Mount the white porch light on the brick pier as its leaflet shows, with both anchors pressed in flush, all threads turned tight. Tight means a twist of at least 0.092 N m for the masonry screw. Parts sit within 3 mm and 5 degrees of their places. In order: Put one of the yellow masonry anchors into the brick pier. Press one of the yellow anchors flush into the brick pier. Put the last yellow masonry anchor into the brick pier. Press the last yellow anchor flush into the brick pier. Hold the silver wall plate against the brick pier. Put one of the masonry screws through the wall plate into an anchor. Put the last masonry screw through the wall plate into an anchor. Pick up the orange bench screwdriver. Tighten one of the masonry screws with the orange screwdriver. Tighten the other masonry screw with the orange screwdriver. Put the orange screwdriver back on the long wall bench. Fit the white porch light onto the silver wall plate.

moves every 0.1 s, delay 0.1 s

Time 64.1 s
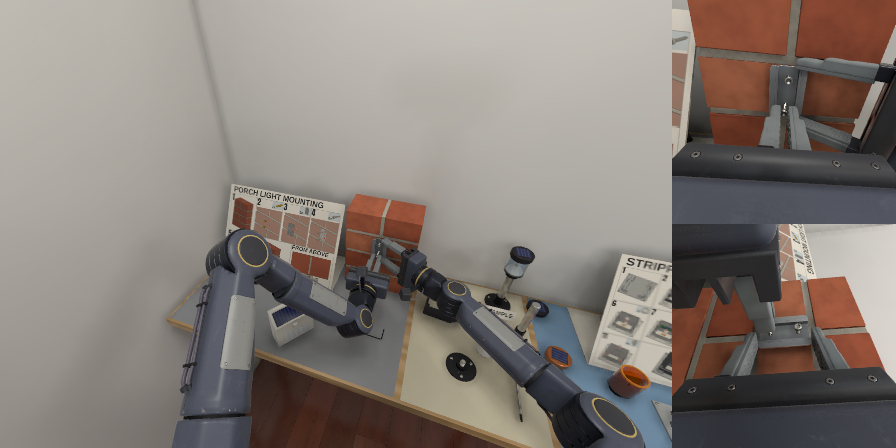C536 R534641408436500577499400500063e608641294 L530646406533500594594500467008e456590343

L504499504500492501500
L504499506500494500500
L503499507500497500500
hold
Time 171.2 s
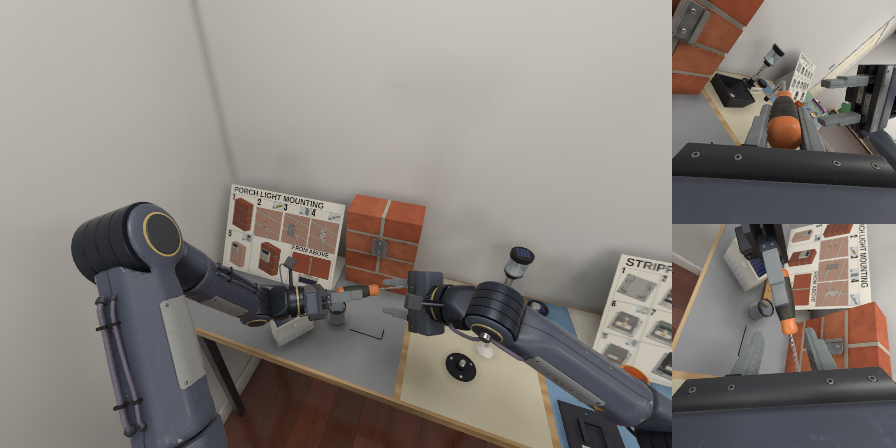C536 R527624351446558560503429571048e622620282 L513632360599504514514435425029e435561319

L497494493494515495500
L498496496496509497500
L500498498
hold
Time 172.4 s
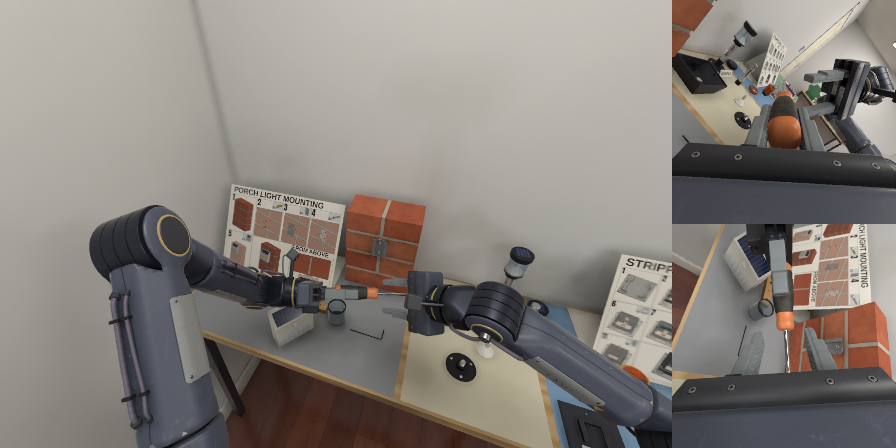C536 R527624351446558560503429571048e622620282 L512630358600500496497429429029e435564322

hold
hold
R496504504
R492509510501499500500
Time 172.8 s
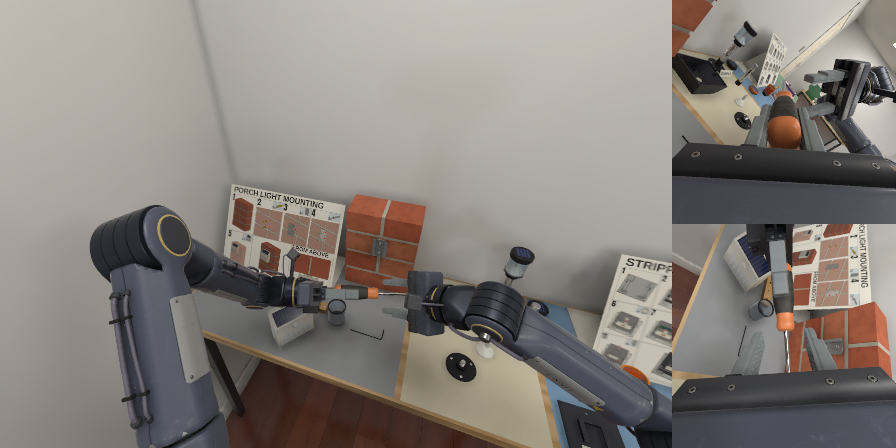C536 R526625352446558560503429571048e622620283 L513630358600500496497430429029e435564322

R490510512
R491509510
R491508508
R493507507
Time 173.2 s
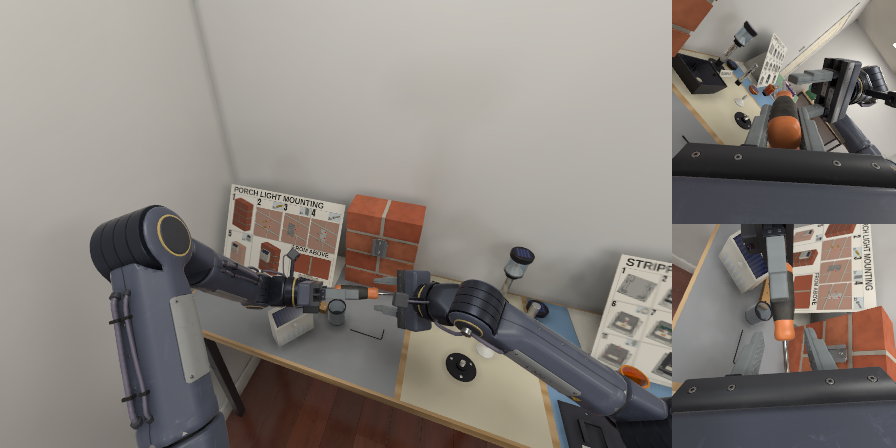C536 R522629357445558560502429570048e619622286 L513630358600500496497429429029e435564322

R496504504
hold
hold
R500499498500500501460
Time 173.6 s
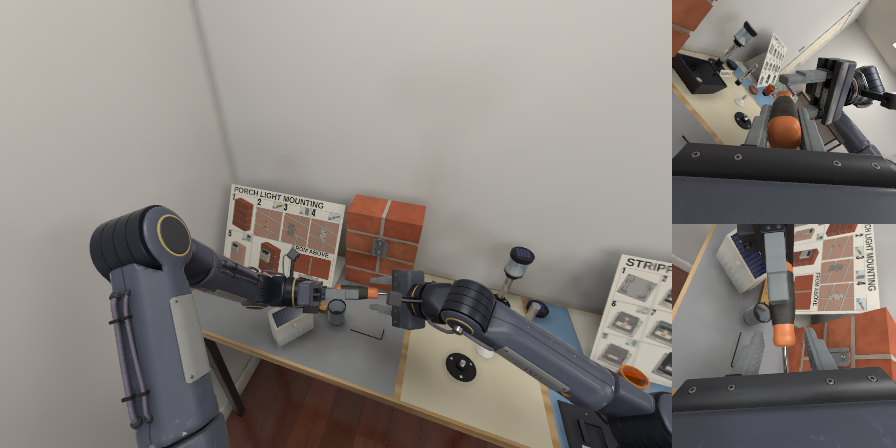C536 R521630358445558560502429570048e618623288 L513630358600500496497429429029e435564322

R500499499500500501460
R500499499500500500460
hold
R500499499501500500462
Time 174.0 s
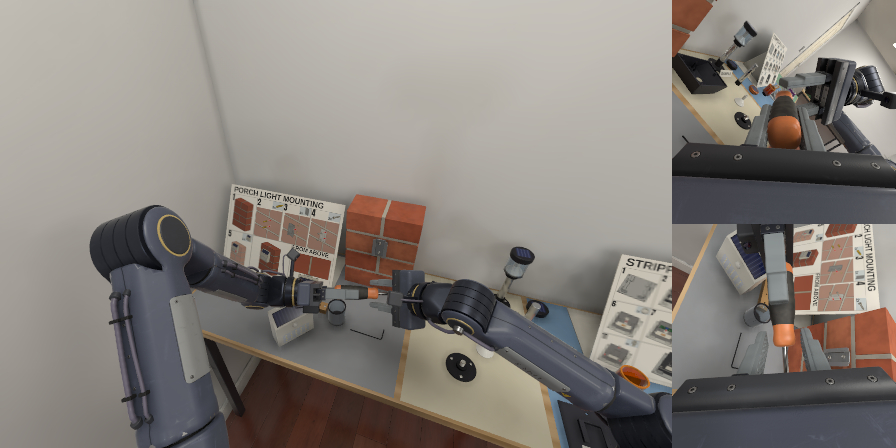C536 R521630358445558560503429570027e618623287 L513630358600500496497429429029e435564322

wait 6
L500499498500500500521
hold
hold
L500499499
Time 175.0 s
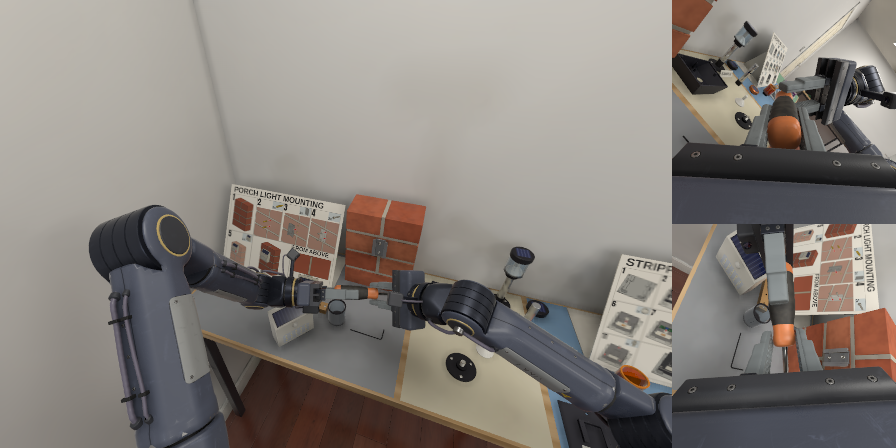C536 R521630358444557560503429570027e618623287 L513630358600500497497430429031e435564322

hold
hold
L490499499
L471499500
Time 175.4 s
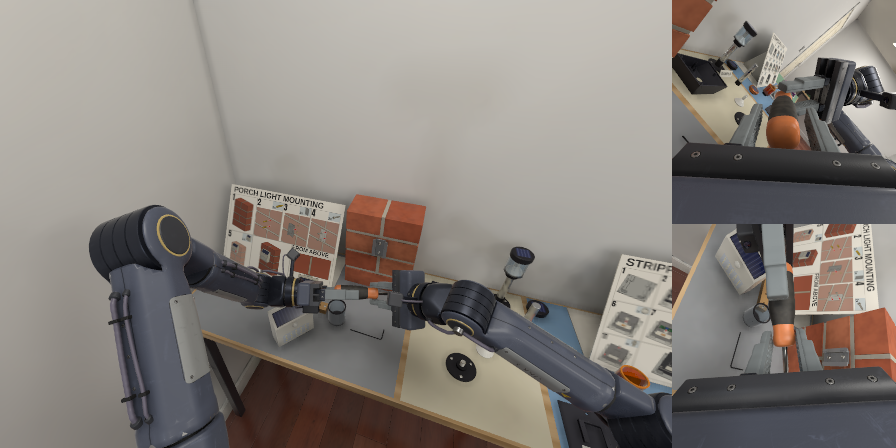C536 R521630358445557561503429570027e618623287 L511630358600500496497430429050e434564322

L457500501
L453500501
R507502497498504501500 L466499500
R520507495495510503500e509505489 L484499500
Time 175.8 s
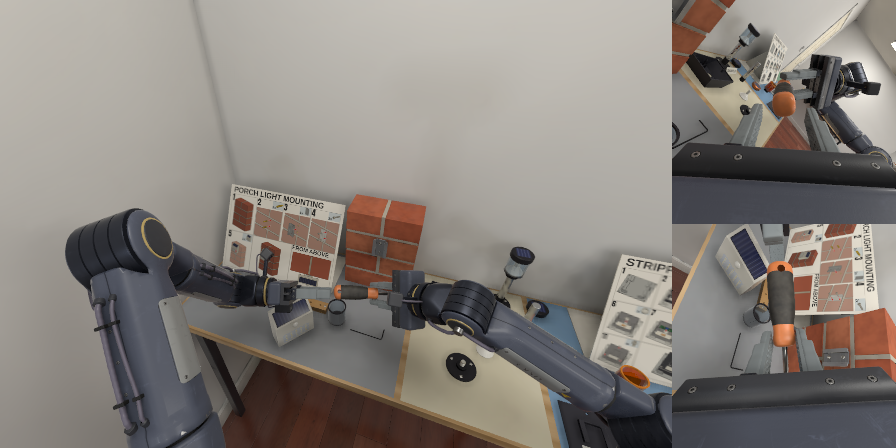C536 R522631358446558561505429571027e619623287 L494630358600500497498430429050e429563319

R529510494493514505500e514508483
R532510494492515505500e513508483 L501499498
R532510493492515505500
R531510493492516505500
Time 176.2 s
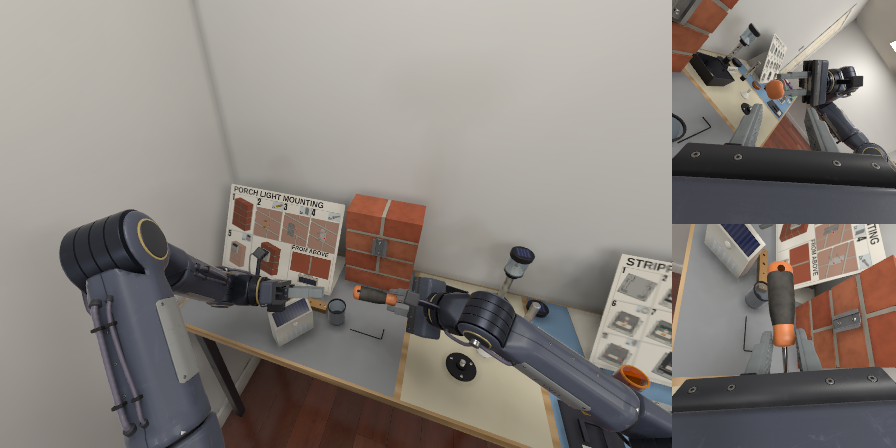C536 R535635356455561565526439575027e624626279 L493630358600500496497430429050e429563319

R532510493493516506500
R531510493494515506500e510506481
R532510493494516506500e510509481
R531509493494516505500e508507483
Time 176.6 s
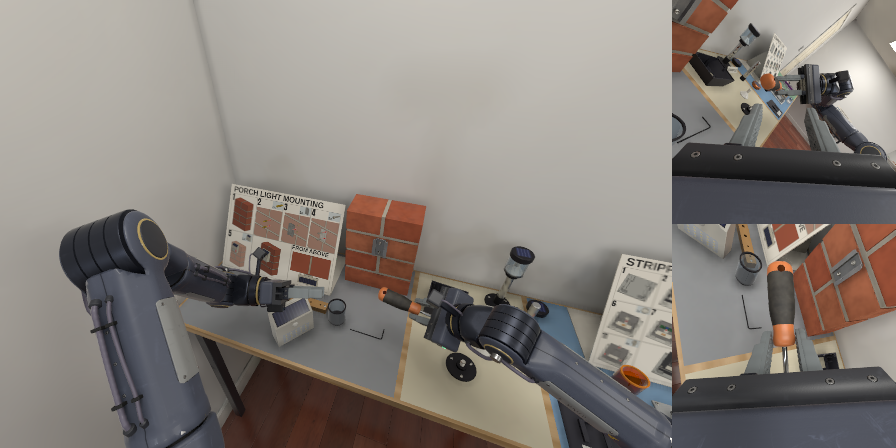C536 R549640353466564568549450571027e629628270 L493630358600500496497430429050e429563319

R531510493494516505500e508506482
R531511493494516506500e508506481
R531512493495516506500e508507480
R530510493495516506500e506507483
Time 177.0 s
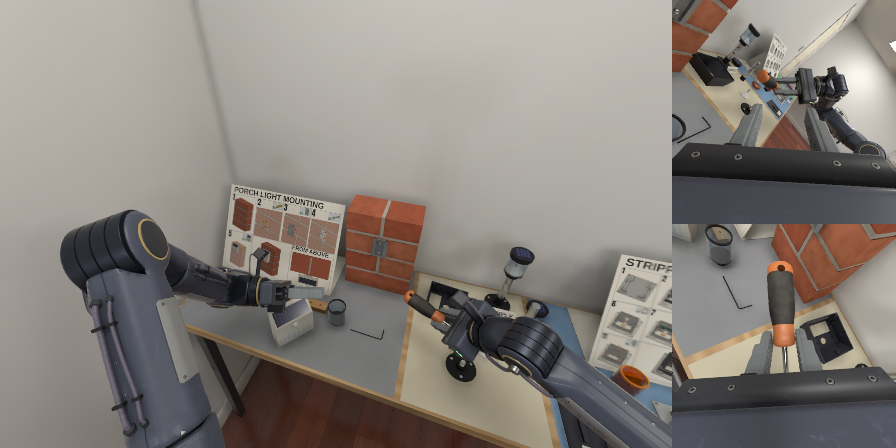C536 R563645351477568570569461561027e633631262 L493630358600500496497430429050e429564319

R530510493495516506500e505507484 L500499499
R532512493496516506500e505507481
R531512493496516505500e504507483
R530512492496517505500e504509483
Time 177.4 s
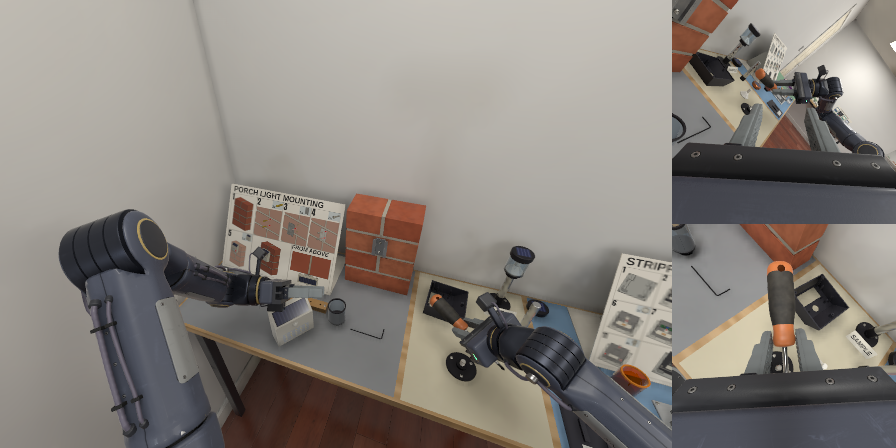C536 R576650348487571569585472544027e635634254 L493630358600500496497430429050e429563319

R530513493497517506500e502509484
R530513493497517506500e502509484
R530514493497517506500e501510486
R529514493497517505500e501510487
